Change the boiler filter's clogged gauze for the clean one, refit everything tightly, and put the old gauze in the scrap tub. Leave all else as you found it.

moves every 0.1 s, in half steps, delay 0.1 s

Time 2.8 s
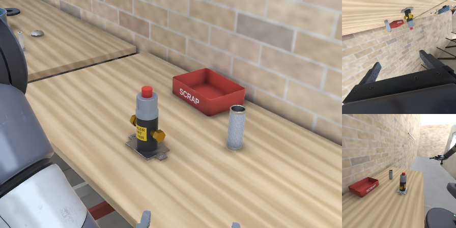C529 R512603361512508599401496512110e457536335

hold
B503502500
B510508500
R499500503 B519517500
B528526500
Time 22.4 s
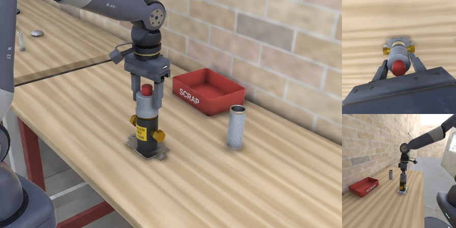C529 R491629496500600500421500561057e434528449

R500500500500406500490
R500500500500384500490
R500500500501378497490
R500500500501378497500
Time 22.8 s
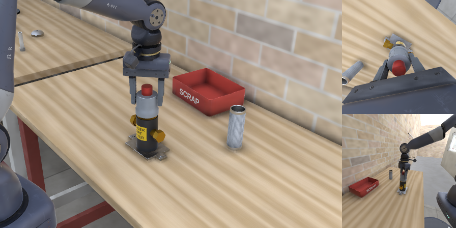C529 R491629496500600500400500497056e434528449

R502500499501380497500
R502500499501380497500
R502500499501378497500
R502500499503380496500
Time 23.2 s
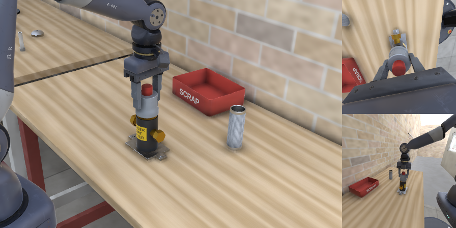C529 R491629496499600499440499420056e434528449

R503500501503380496500
R503500501503378496500
R503500501504378498500
R503500501504380498500
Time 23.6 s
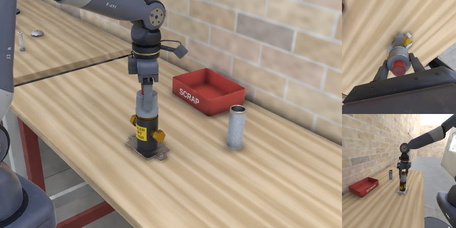C529 R490629495500600499526499403056e434528449

R501500502504378498500
R501500502502380499500
R501500502502380499500
R501500502502380499500
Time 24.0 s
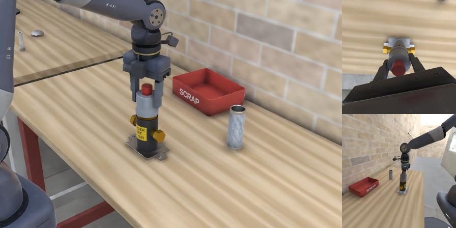C529 R491629495500600499592500460056e434528449

R501500502502380499500
R501500502502380499500
R499500503502380499500
R499500503501380497500
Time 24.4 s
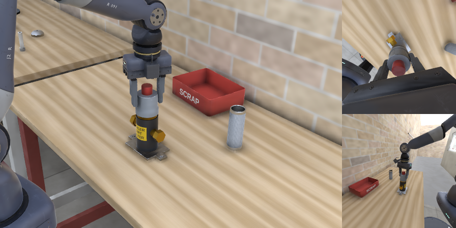C529 R491629495499600499588501547056e434528449

R499500503502378499500
R499500503502380499500
R498500501504380498500
R498500501504380498500
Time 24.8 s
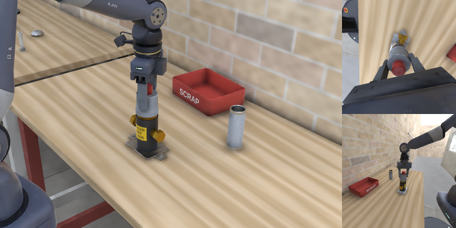C529 R491629495499600499518501598056e434528449

R498500501502386499510
R498500501502430499509
R498500501503482501500
R499500498503544501500
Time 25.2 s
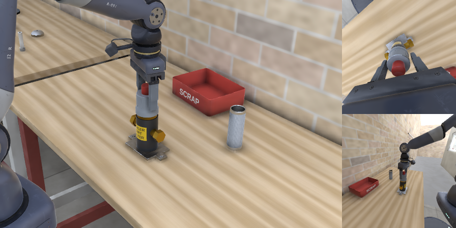C529 R491629496500600499455501589065e434528449

R501500497500594500500
R500498500500616500500
R500498500501618502500
R499498498501620502500
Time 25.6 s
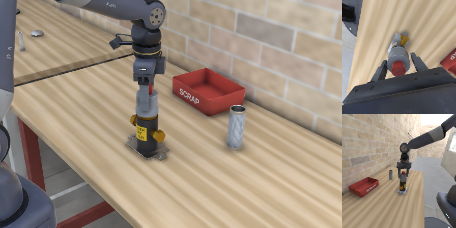C529 R491629496500600500521500598065e434528449

R501500497499622503500
R500500500499622503500
R500500500500620500500
R499498498500620500500
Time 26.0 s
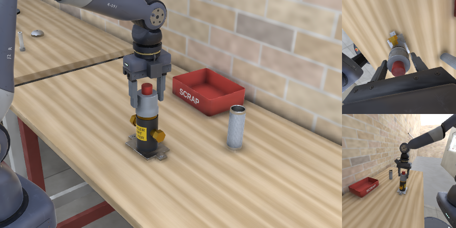C529 R491629496499600500590501544065e434528449

R499498498501618502500
R499500498501622502500
R500500500501614502460
R500498500500570500460
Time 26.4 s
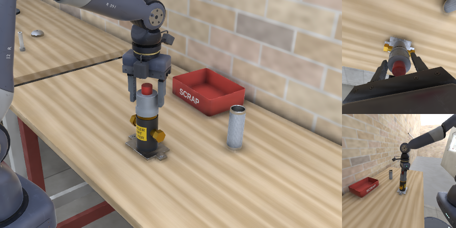C529 R491629496500600500591500458065e434528448

R501498497500520500460
R499498498500456500460
R499498498500406500490
R499498498500384500490
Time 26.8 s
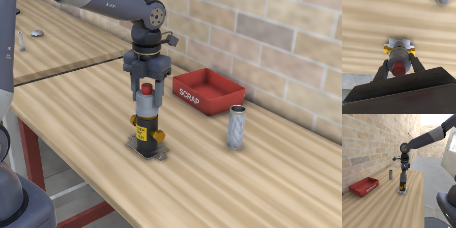C529 R491629496500600501592500460056e434528448

R499498498499378498490
R499498498499380498500
R501498497501378497500
R501498497501380497500
